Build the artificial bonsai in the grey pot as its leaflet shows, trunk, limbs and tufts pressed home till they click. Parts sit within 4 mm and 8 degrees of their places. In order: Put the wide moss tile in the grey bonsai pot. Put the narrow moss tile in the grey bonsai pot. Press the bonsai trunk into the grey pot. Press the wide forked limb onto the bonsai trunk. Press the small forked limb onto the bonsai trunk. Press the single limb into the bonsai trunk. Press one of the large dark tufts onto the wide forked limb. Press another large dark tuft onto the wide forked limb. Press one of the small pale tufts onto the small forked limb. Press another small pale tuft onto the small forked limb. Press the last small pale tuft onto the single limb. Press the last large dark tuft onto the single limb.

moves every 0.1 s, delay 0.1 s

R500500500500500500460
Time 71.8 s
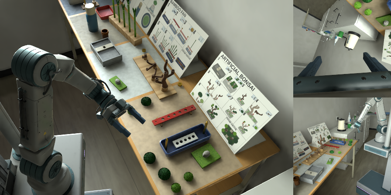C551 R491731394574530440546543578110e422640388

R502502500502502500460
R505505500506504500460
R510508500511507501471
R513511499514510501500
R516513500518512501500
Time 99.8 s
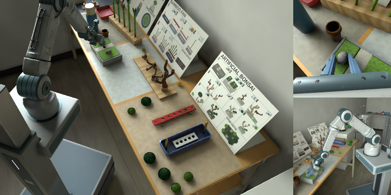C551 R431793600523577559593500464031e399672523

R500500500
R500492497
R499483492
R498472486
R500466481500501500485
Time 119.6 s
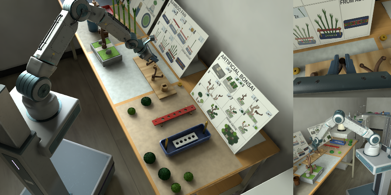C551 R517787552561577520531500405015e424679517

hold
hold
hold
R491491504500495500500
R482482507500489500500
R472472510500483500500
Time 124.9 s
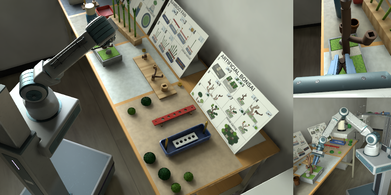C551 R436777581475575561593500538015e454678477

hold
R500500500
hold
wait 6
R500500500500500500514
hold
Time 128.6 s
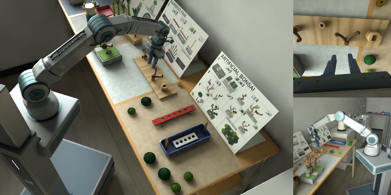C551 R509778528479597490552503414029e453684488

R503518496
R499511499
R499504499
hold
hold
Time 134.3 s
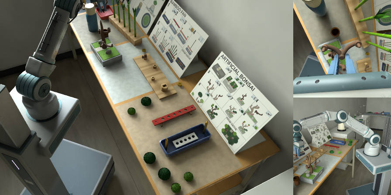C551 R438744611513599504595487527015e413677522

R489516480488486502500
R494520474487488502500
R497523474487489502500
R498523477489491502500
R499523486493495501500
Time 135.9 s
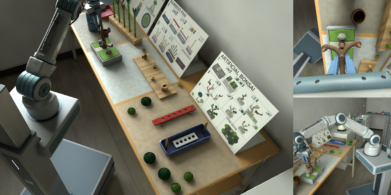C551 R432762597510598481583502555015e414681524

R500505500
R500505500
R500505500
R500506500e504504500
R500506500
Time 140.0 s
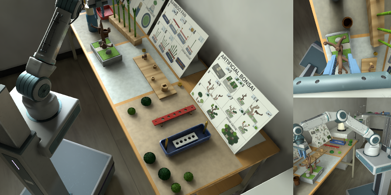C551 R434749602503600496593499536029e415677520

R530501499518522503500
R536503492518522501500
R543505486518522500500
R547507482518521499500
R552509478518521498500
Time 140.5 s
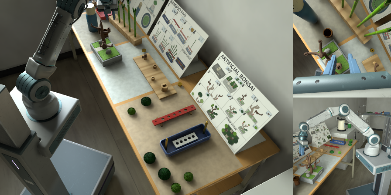C551 R452750599505596526600496496029e422666506

R555511475517522497500
R556514473517522497500
R555519471517521496500
R553526468516519496500
R546532468513516496500
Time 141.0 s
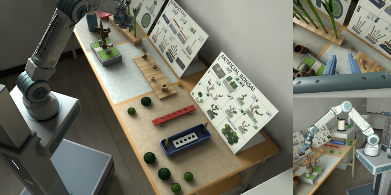C551 R480758585525584548590497457029e427660494

R537540470510513497500
R527543474507509497500
R519541478505506498500
R514534482503504498500
R510527486502503498500
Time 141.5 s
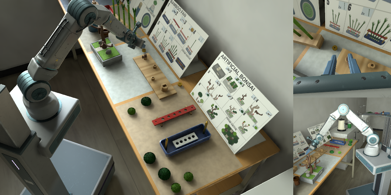C551 R495778571538575554581501441029e436667493

R506518491501502499500
R503509495
hold
hold
R502508505
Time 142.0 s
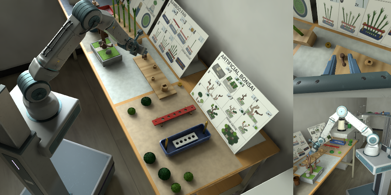C551 R498785567541574554579501439029e440671494

R505516510501500500500
R506523512
R506522511
R505518508
R504514505
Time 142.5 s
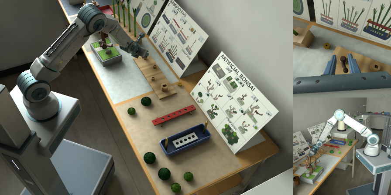C551 R500793572541573554579501439029e443679499

R502507502
R501502501
hold
R500500500500500500471
hold
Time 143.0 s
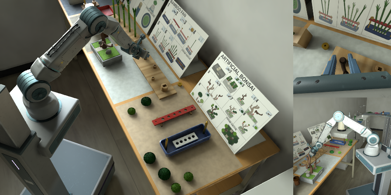C551 R501796573541573554579501439029e444682500

hold
hold
hold
R500500500497500501500
R500499500495500502500
R500495501
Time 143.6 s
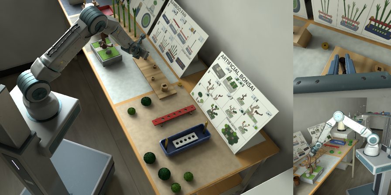C551 R501796573540575553579501439015e444682501

R500490500499500501500
R500485500
R500482500
R500481500
R500483500
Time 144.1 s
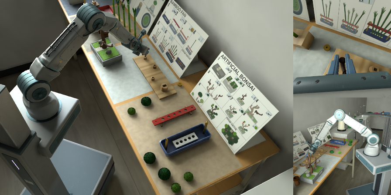C551 R501790573539576551579500439015e442678500

R500490500
hold
R500500500
hold
R499499500500499500500
R494496501497496500500
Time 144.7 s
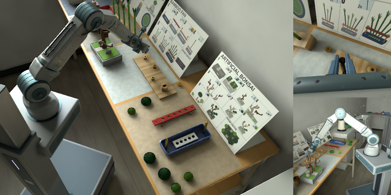C551 R501786573539577551579500439015e441675498

R488491503493492499500
R481486505489488499500
R477483507487485499500
R472480508487481499500
R469477509487477500500
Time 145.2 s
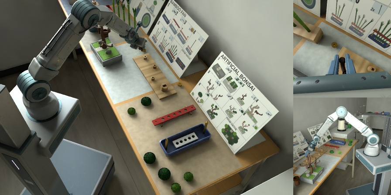C551 R494781575532583546588492453015e438671497

R466475509488475502500
R466475510489474504500
R466475511492473505500e516504482
R467476510495472506500e519508483
R468476509499473508500e518510485
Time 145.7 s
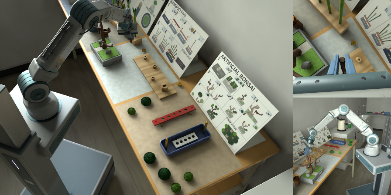C551 R477768581510592538600490498015e440668490

R467477510501473508500e517511489
R468478511503473508500e517514492
R470477510505473509500
R470478509507473510500
R471478508508474510500
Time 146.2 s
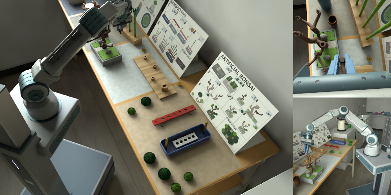C551 R461756586479590538589502545015e448674484

R472480508509476509500
R475482508509478509500
R478487506508480508500
R482493505507484507500
R488504503505490505500
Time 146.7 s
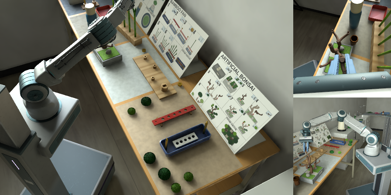C551 R448746590450579536562503578015e455685485

R494513501502495503500
R499512501
hold
R500500500
hold
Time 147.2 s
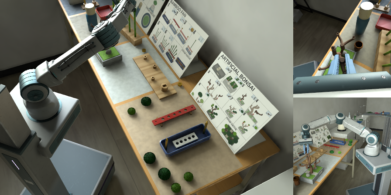C551 R445749591443575534554503584015e457690487

hold
R501501499501501499500
R501503499501501498500
R501504499
R500505500
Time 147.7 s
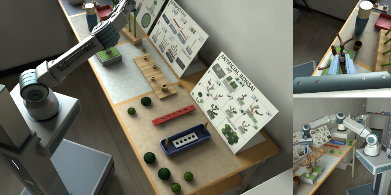C551 R445750590444575535555501584015e458689486

R500506500
R500506499
R500506500
R500505500
R500505500
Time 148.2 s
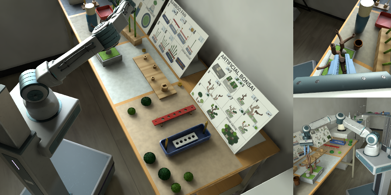C551 R445753590445575535555501584015e458691486

R500505500
R500506500
R500506500
R500506500
R500507500
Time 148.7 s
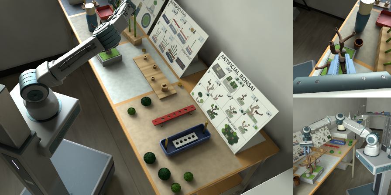C551 R445755590445575535555501584015e459692486

R500509500
R500511500
R500514500
R500515500
R500501501
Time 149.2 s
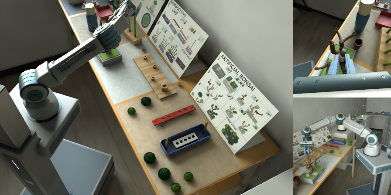C551 R445756590444575537555500584015e459693486

hold
hold
hold
hold
hold
R500498500
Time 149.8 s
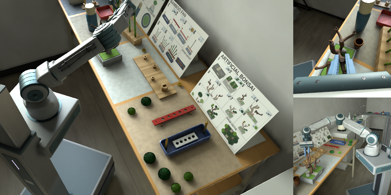C551 R445756590445575535555501584015e459692487

R500497500
hold
hold
R500500500
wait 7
R500500500500500500514
hold
hold
hold
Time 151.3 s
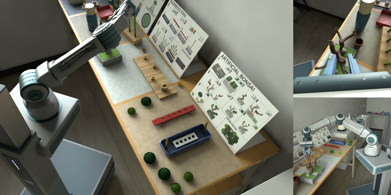C551 R445756590445575535555501584029e459692487

R501497499
R504487497
R508476493500501500500
R514469486500504500500
R518471475500508500500
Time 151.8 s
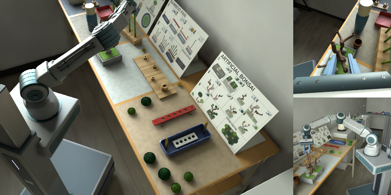C551 R447749589445575536556501583029e458690485

R522482459500516500500
R524494445500523500540
R524503437500527500540
R523508436500529500540
R523512437500529500500
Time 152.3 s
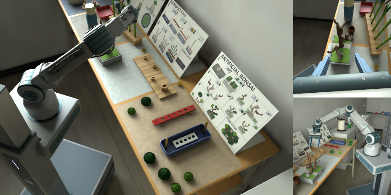C551 R458744563462576553581501558074e455674458

R522513436500529499500
R522513435500529499500
R522513435500528500500
R523513435500528500500
R524513434499529500500
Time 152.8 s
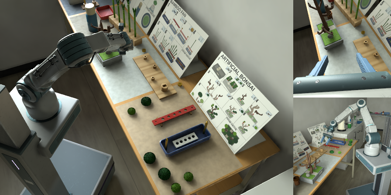C551 R469751530494575565600500509074e440660428

R523513433499529500500
R522513433500529500500
R523513433500528500500
R522513432499528500500
R522513432499529500500
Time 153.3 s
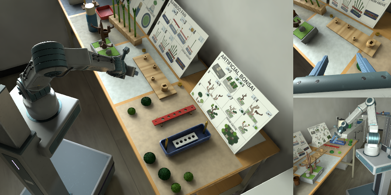C551 R480758495527575560591500459074e423655411

R522513431499529500500
R522512431500529500500
R521512430500529500500
R521512430500529500500
R521512430499529500500
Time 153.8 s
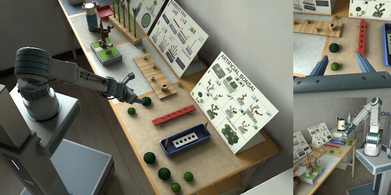C551 R491764459553576538558500419074e413654403

R521513430499529500500
R520512429499529500500
R520512429500529500500
R520512429500529500500e511506499
R519514430499529501500e516508499
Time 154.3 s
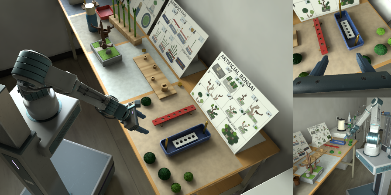C551 R501771422565576507510501401074e412655401

R519515431499528501500e520510500
R520518435499527500500
R520521441499524500500
R519526457500517500500
R517529473500510500500
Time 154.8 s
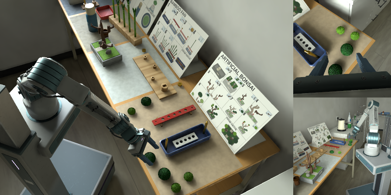C551 R509780388560577477464500407074e422662399

R513528487
R510522495
R506512499
hold
hold
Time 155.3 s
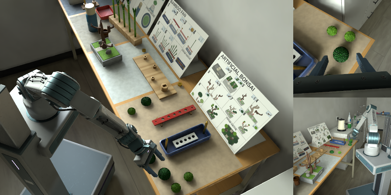C551 R515791382559577474459500409074e431673395

hold
hold
R504506500e503507496
R507512500e507513494
R510518499e511518493
R511520499499500500500e512519494
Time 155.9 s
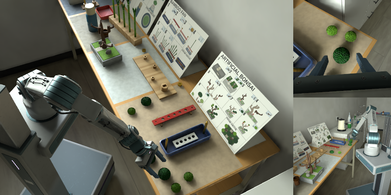C551 R516794382559577474459500409074e433676393

R509519499
R508517498
R505512497
R503510498
R502505499
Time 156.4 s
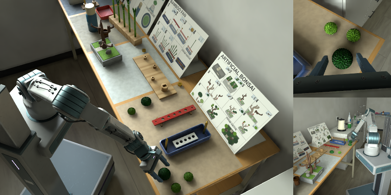C551 R521803381559576473459499409074e438684391

hold
hold
R500499500500500500460
R500500500500500500460
R500500501500500500460
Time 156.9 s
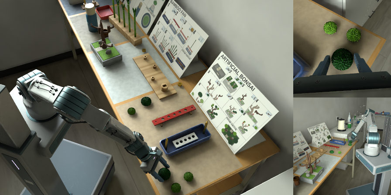C551 R521804381559576473459499409053e438686390

R500500501500500500490
R500499500500500500490
R500493500500500500490
R500485500
R500479501
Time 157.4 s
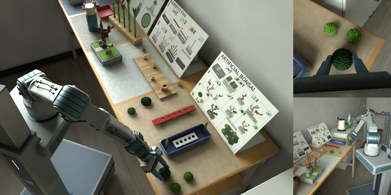C551 R521802381559576473459499409052e438685391

R500478500
R500486500
R499495500
hold
hold
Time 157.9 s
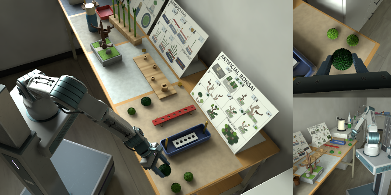C551 R521795381558577473459499409052e437678395

R500487500
R500473500e491480511
R499460502500499500500e487470519
R497454506500498500500
R492450519500493500500
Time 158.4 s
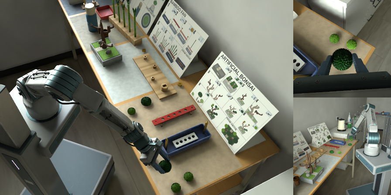C551 R521783381559576473459499409052e433671399

R486451534500488501500
R480456545501484501500
R477462552501482501500
R475467556500480501500
R474470558500479501500
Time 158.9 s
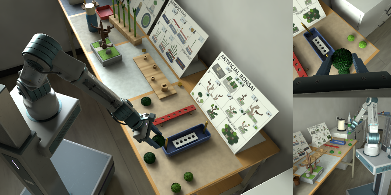C551 R512760402563577489483499401052e418651414

R473473559500478502500
R473475560501478502500
R472478562501478501500
R471481562500478501500
R471484563500478501500e474491513
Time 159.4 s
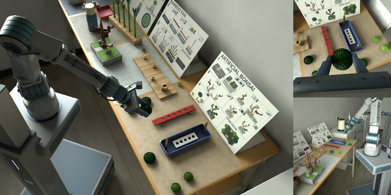C551 R498747433561578512521499402052e400641423

R471487564500478501500e478493513
R470490564501478501500e482495509
R469492564501478501500
R469495564500478500500
R469498565500479500500
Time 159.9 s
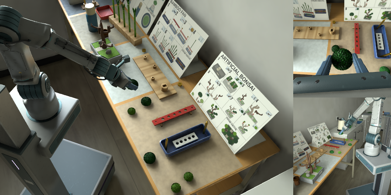C551 R483742466551579533556499417052e390637430

R469499564500479501500
R469499564500479501500
R468500564500479500500
R468500563501479500500e513500510
R470500559501480501500e515500514
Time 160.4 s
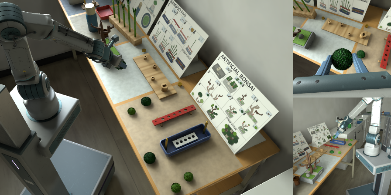C551 R467742499535580548582499443052e391637433

R472500555500482501500e514500518
R474500551500484500500e513500520
R476501547500486500500e513501520
R477502545500487500500e516502518
R478503544501489500500e519504517
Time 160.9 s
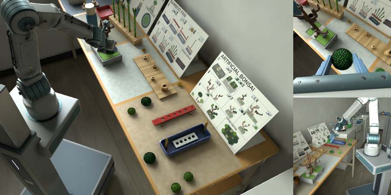C551 R454742526519581556595499469052e398637443

R478504545501491500500e520504518
R477505545501493500500
R479508543501497500500
R481510539501501500500
R482511537501504500500
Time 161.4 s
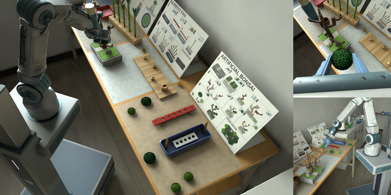C551 R444746548512580558598500480052e407639454

R485512531502508499500
R489513525502511499500
R491513521502513499500
R491515521502514499500e490505533
R491520521503515499500e495509535
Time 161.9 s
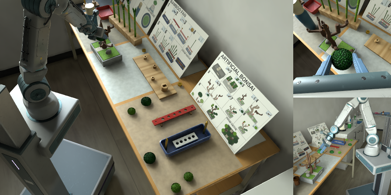C551 R438753562523578558593500463052e405641471

R494524517502514499500e501511534
R495523511501509499500
R497518504
R499510500
hold
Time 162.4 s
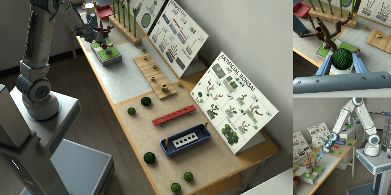C551 R436763568534577554585499448052e406646486

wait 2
R500500499
R500503498
R499505498
R499506498501500501500
R499505499
